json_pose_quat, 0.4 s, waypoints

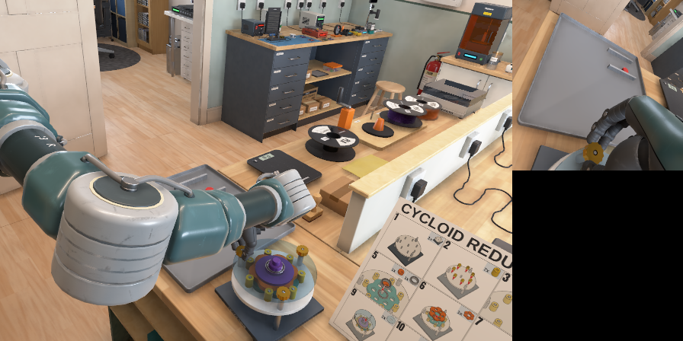R 396 -382 119, -2 -1 -100, 34 94 -2, 18, tips 15 29 124, 23 62 125, 6 62 125, -10 43 56, -22 42 51. Base. Camera -46 -775 659, 65 56 -51, 70 -70 12
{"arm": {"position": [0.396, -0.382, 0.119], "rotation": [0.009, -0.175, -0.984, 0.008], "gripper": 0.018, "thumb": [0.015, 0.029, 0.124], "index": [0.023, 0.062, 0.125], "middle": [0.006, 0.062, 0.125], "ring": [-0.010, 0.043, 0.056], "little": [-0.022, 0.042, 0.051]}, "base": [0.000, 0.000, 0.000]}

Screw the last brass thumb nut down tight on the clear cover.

{"arm": {"position": [0.396, -0.381, 0.119], "rotation": [0.004, -0.257, -0.966, 0.003], "gripper": 0.002, "thumb": [0.019, 0.049, 0.118], "index": [0.023, 0.054, 0.122], "middle": [0.006, 0.053, 0.121], "ring": [-0.010, 0.044, 0.056], "little": [-0.022, 0.042, 0.050]}}
